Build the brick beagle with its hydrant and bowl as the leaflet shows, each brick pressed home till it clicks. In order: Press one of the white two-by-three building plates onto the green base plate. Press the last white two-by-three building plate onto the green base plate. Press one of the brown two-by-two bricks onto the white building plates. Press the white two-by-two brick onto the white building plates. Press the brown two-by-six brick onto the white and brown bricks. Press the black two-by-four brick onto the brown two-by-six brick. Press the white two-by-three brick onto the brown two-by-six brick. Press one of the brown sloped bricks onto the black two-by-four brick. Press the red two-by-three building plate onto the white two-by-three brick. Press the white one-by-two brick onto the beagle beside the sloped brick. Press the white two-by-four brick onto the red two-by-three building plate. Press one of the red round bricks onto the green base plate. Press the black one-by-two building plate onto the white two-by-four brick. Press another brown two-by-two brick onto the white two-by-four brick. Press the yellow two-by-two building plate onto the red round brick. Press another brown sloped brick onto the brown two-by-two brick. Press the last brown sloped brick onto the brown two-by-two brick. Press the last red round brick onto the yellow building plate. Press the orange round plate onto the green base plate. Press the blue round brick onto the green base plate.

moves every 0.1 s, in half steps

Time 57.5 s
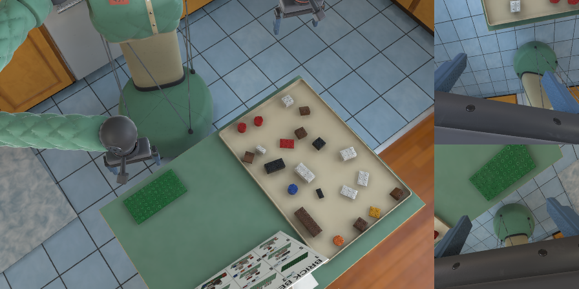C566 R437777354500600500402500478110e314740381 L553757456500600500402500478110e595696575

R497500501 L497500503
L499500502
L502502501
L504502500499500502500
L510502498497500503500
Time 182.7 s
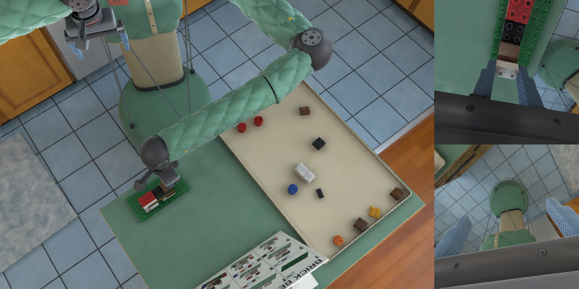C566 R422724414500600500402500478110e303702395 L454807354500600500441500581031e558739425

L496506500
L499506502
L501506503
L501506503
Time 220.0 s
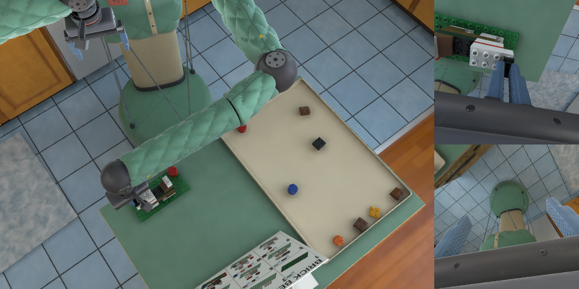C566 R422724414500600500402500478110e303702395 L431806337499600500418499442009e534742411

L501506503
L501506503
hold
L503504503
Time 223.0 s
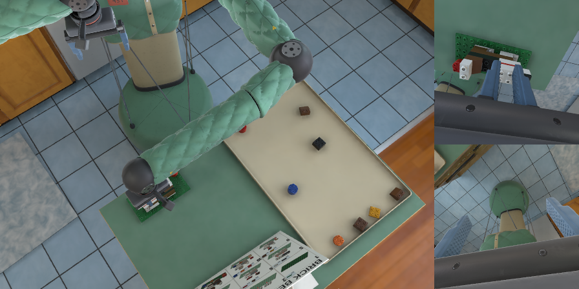C566 R422724414500600500402500478110e303702395 L449800336500600500420500441019e544739416

L612510491500496500500e558508533
L613512492500496500500e559512535
L611514493500496500500e556516536
L613514492500496500500e549512533
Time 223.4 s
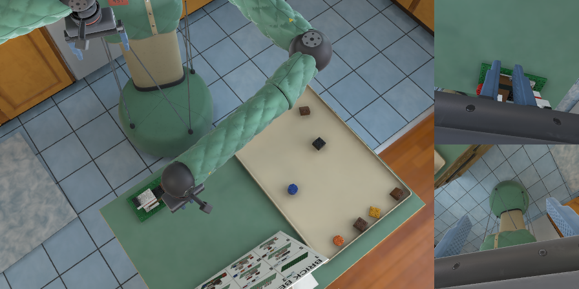C566 R422724414500600500402500478110e302702396 L473803334499600501421500438019e558740425

L613514492500494500500e548514535
L612512491498494499500e542512532
L612514491498494499500e539514531
L609514492500496500500e533512528
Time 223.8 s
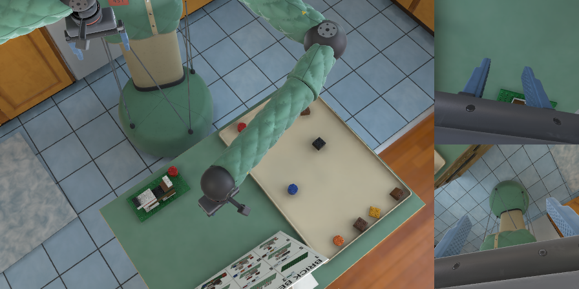C566 R422724414500600500402500478110e302702396 L497806332499600500424500435047e569742434

L613514492501494498500
L611512493
L609512492500494500500
L609514492500494500500e521514521
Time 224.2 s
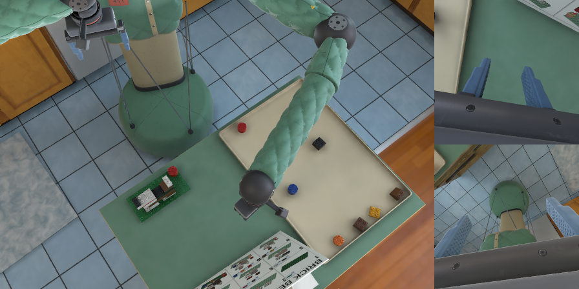C566 R422724414500600500402500478110e303702396 L521809330499600501427500432047e578745442

L612514491498494499500e520510520
L609514492498496499500e514508513
L609516492500496500500e510510511
L612512491500494500500
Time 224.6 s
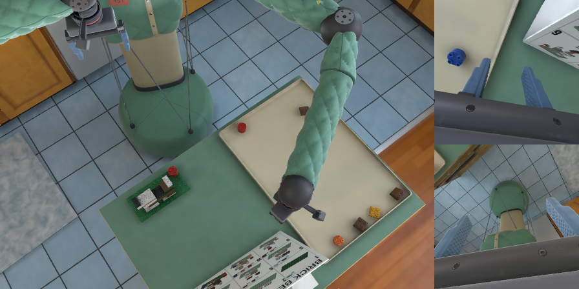C566 R422724414500600500402500478110e302702396 L545812328499600501429500429047e583746448

L610512490499494497500
L609512492499494497500
L609512492e498510499
L609512492498496499500e495510491
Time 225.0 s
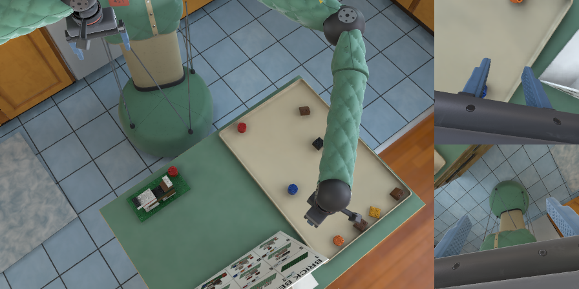C566 R422725414500600500402500478110e303703396 L569815326500600500432500427047e586748452

L612512491498494499500e491516485
L607514491e486514483
L602520493501496498500e479518473
L595518493e474520466
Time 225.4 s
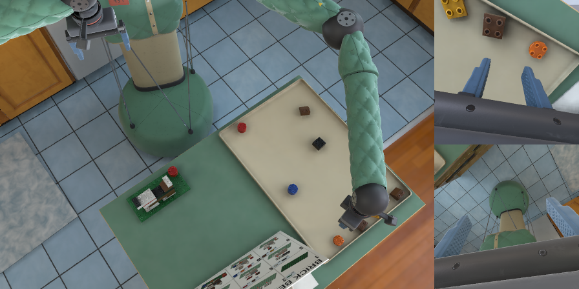C566 R422724414500600500402500478110e302702395 L593818324499600501434500425047e586750451

L578520493499498497500e474520471
L554526496e474522466
L529528498
L508524501
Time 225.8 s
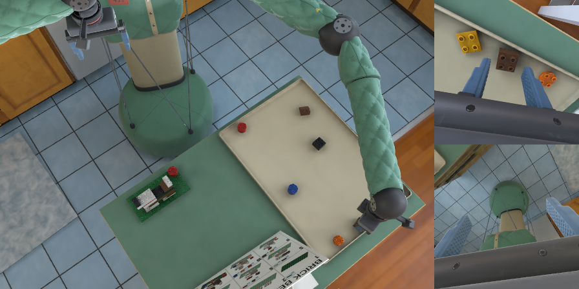C566 R422724414500600500402500478110e302702395 L604824323500600500435500424047e583753448

L499514502
L499504502
hold
L497500503
L497502503
